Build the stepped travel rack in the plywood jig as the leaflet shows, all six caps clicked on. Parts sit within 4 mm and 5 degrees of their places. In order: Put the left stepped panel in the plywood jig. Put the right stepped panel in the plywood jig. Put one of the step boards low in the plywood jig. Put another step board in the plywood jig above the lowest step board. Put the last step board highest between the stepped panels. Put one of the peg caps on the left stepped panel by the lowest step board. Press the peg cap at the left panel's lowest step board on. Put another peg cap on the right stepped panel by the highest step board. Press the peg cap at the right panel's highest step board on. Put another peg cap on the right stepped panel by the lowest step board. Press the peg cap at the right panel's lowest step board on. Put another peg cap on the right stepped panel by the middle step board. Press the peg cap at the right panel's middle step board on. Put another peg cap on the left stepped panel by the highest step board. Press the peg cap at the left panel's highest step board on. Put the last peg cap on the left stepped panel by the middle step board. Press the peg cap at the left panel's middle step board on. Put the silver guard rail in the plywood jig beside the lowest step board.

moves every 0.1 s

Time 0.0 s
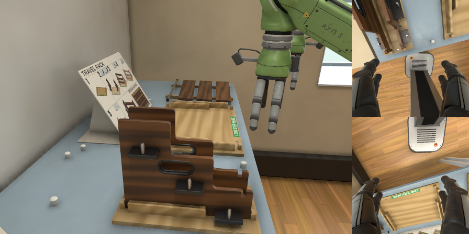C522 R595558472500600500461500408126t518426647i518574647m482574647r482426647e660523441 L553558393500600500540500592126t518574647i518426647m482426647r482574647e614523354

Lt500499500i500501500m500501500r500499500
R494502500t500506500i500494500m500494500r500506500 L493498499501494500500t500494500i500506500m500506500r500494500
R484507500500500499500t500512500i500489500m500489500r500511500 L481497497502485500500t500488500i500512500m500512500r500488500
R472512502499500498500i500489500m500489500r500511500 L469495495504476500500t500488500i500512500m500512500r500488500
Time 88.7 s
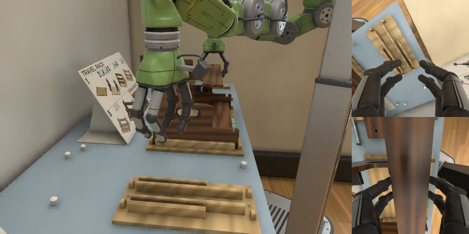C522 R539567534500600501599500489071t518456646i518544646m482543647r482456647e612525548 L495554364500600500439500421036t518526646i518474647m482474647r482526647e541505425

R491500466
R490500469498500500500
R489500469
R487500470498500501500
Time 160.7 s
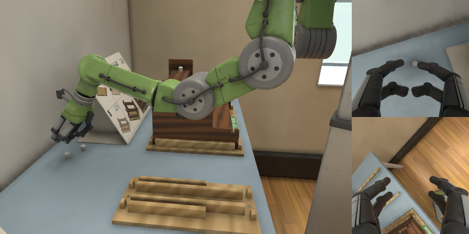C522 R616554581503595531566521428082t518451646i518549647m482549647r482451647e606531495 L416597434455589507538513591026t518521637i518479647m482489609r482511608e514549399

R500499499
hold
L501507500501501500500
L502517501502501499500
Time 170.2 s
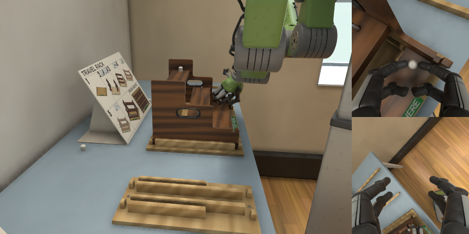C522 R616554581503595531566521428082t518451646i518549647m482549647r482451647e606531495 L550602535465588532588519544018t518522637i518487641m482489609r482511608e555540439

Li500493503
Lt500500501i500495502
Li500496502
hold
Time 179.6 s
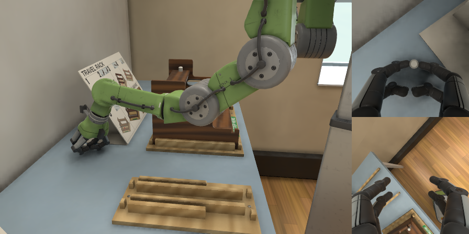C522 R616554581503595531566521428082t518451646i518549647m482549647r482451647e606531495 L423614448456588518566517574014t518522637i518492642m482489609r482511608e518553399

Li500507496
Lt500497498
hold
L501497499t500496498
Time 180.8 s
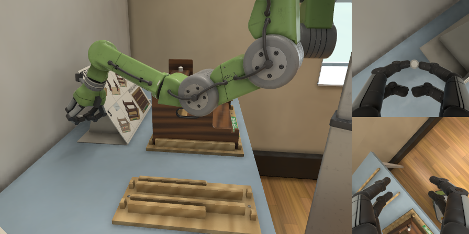C522 R616554581503595531566521428082t518451646i518549647m482549647r482451647e606531495 L423585447456588519566517574013t518522636i518493641m482489609r482511608e517546400

L504454499
L510455500
L523461501499502499500
L537467503499503499500
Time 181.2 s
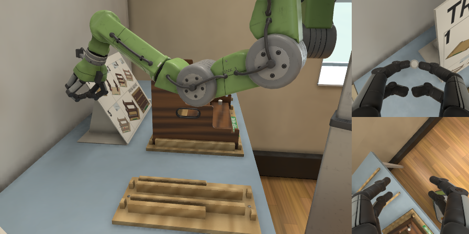C522 R616554581503595531566521428082t518451646i518549647m482549647r482451647e606531495 L427567448456588519566517573013t518522636i518493642m482489609r482511608e517541400

L544475511499504499500
L546482520500505499500
L545488527501507499500
L544491530501508500500
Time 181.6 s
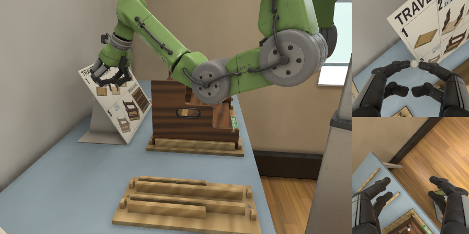C522 R617554581503595531566521428082t518451646i518549647m482549647r482451647e606531495 L446558456458588522571517568013t518522636i518493642m482489609r482511608e526540399

L542492531501508500500
L542493533501508500500
L542492533502508500500
L542494533502508500500
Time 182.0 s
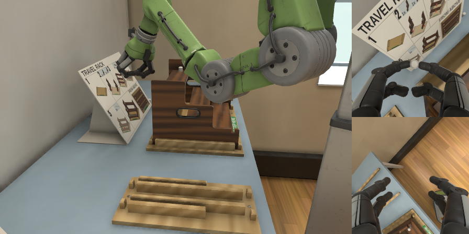C522 R616554581503595531566521428082t518451646i518549647m482549647r482451647e606531495 L466555472460587529579517559013t518522636i518493642m482489609r482511608e532540401

L541494534502508500500
L540494534502507500500
L540495534502507500500
L541497534501508501500
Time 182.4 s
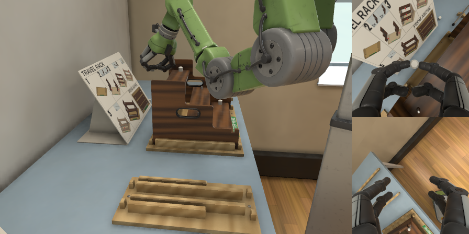C522 R616554581503595531566521428082t518451646i518549647m482549647r482451647e606531495 L481553485462586534584517552013t518522636i518493642m482489609r482511608e534539405

L540498534501508501500
L540500534501507500500
L539502535501506499500
L539505535501506500500
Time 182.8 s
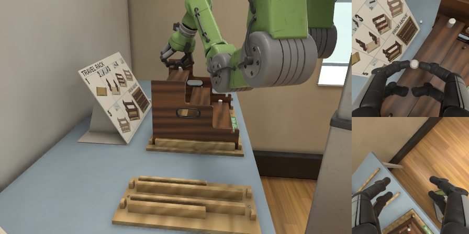C522 R616554581503595531566521428082t518451646i518549647m482549647r482451647e606531495 L497553501465586537588517543013t518522636i518493642m482489609r482511608e536538412

L538509536501506500500
L537512536500505499500
L536515536499504499500
L534517535499504499500
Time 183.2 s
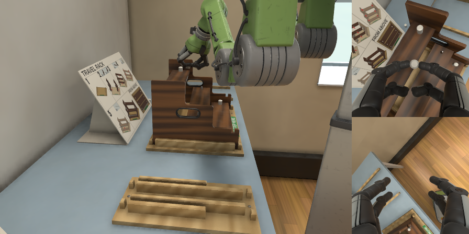C522 R616554581503595531566521428082t518451646i518549647m482549647r482451647e606531495 L513558517467586538591518537013t518522636i518493642m482489609r482511608e540537423

L534519535499504499500
L533520534499504499500
L528519530499503499500
L521518524500502499500
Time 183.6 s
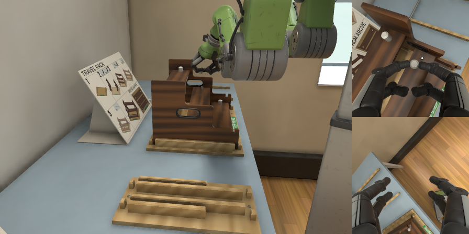C522 R616554581503595531566521428082t518451646i518549647m482549647r482451647e606531495 L526567531470588537593518532013t518522636i518493642m482489609r482511608e544534434

L512520516500502499500
L503524510
L495525504
L492522501
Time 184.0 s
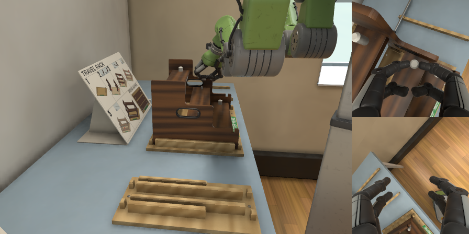C522 R616554581503595531566521428082t518451646i518549647m482549647r482451647e606531495 L529576537471588537593518531013t518522636i518493642m482489609r482511608e545535438

L494514499
L497505498
hold
hold
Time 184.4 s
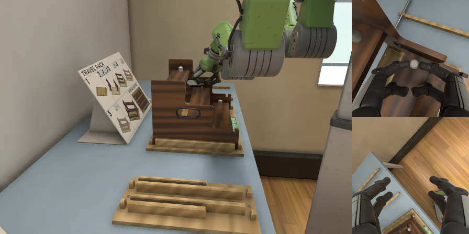C522 R616554581503595531566521428082t518451646i518549647m482549647r482451647e606531495 L528580537471588537594518531013t518522636i518493642m482489609r482511608e544537437

hold
L500499499
L500501499
L500503499
L500505499
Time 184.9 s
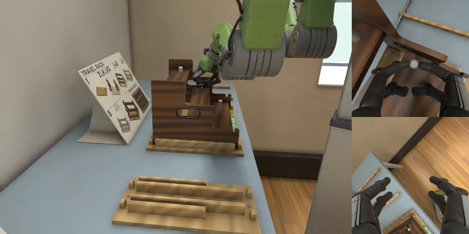C522 R616554581503595531566521428082t518451646i518549647m482549647r482451647e606531495 L528581537471588537594517531013t518522636i518493642m482489609r482511608e544537437

L500505499
L500506498
L500507498
L500507498
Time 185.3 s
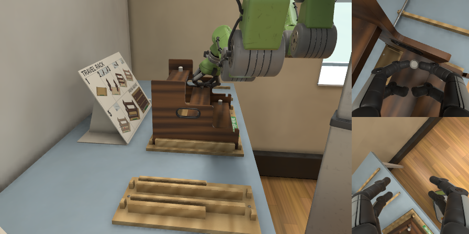C522 R616554581503595531566521428082t518451646i518549647m482549647r482451647e606531495 L528584537471588537594517531013t518522636i518493642m482489609r482511608e544538437

hold
hold
hold
Lt500499501i500497501
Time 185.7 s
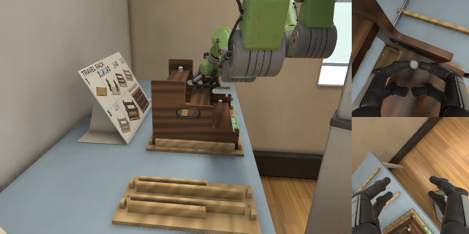C522 R616554581503595531566521428082t518451646i518549647m482549647r482451647e606531495 L528585537471588537594517531013t518522636i518493642m482489609r482511608e544539437

Lt500497500i500497499
Lt500495500i500497499
Lt500494498i500497499
Li500497499
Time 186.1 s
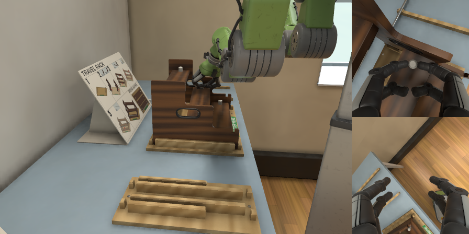C522 R617554581503595531566521428082t518451646i518549647m482549647r482451647e606531495 L528585537471588537594517531015t518520637i518488641m482489609r482511608e544539436

Lt500498498i500497499
Lt500500499i500497499
Lt500502499i500495501
Lt500503499i500494502
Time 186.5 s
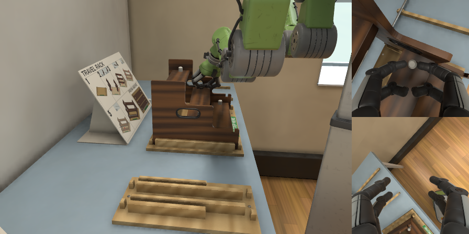C522 R616554581503595531566521428082t518451646i518549647m482549647r482451647e606531495 L528585537471588537594518531019t518520636i518485641m482489609r482511608e544539437

Lt500503499i500494502
hold
Lt500500501
Lt500499502i500500501
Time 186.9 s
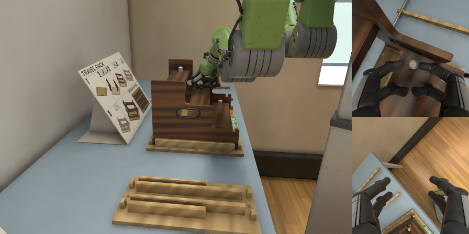C522 R616554581503595531566521428082t518451646i518549647m482549647r482451647e606531495 L527585537471588537594517531027t518523635i518479642m482489609r482511608e544539436

L501493499t500498502i500502501
L501484499499501499500
L503480499493505498500i500501501
L506484500485512498500i500501501
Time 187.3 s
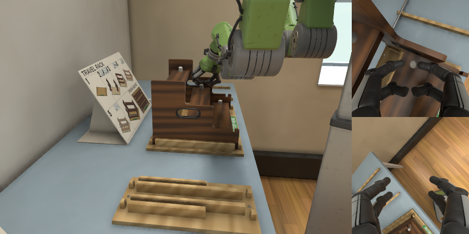C522 R616554581503595531566521428082t518451646i518549647m482549647r482451647e606531495 L528580537474590535595517527024t518521637i518481644m482489609r482511608e544536439

L509489501479517497500i500500501
L510492500476519496500i500500501
L509494500478517496500i500499501
L507497499482513497500i500499501
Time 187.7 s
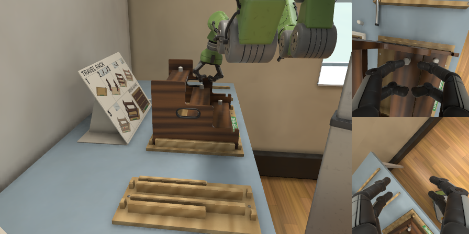C522 R616554582503595531566521428082t518451646i518549647m482549647r482451647e606531495 L532577537484598510599517497024t518521637i518480645m482489609r482511608e543519453

L504499498489508498500i500499501
Li500499501
Li500499501
hold
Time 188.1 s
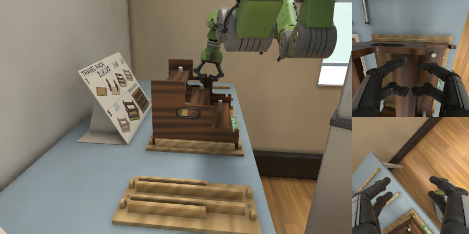C522 R616554581503595531566521428082t518451646i518549647m482549647r482451647e606531495 L533577537486599501598514489026t518521637i518479646m482489609r482511608e543513458

hold
L500501499
L500503499
L500505498
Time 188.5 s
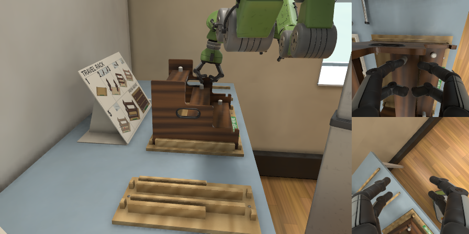C522 R616554581503595531566521428082t518451646i518549647m482549647r482451647e606531495 L533578537486599502598514489026t518521637i518478646m482489609r482511608e542513458

L500505498
L500506497
L500508497i500500501
L500509497i500502501
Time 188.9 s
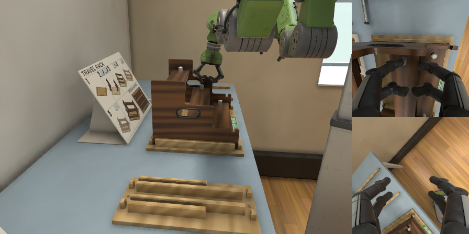C522 R617554581503595531566521428082t518451646i518549647m482549647r482451647e606531495 L533579537486599503598515489026t518521637i518479645m482489609r482511608e543514458

Li500503501
L501508497i500504501
hold
hold
R486500495499500501500 L501493497
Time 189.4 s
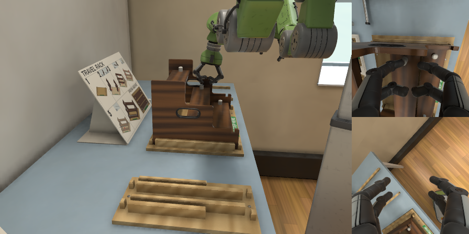C522 R616554581503595531566521428082t518451646i518549647m482549647r482451647e606531495 L533579537485599503598515490025t518521637i518480645m482489609r482511608e543514458

R472500490498500501500 L501480497500500498500
R460499485497500502500 L501471500511496498500i500500501
R454497482497500503500e488503494 L501473499521492497500i500497501e500513484
R451496479497500504500 L502480497528490496500i500497500
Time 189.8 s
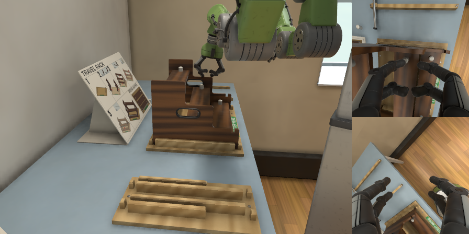C522 R601554576501596527566520427082t518451646i518549647m482549647r482451647e602532492 L534570538487598516599513497023t518521637i518481647m482489609r482511608e542517451

R450497479497500504500 L500485498531489495500
R450498480497500504500 L488486492525488494500
R449496482498499505500 L473481489516488492500i500499500
R449496482498499505500 L462481484503491492500e482508491
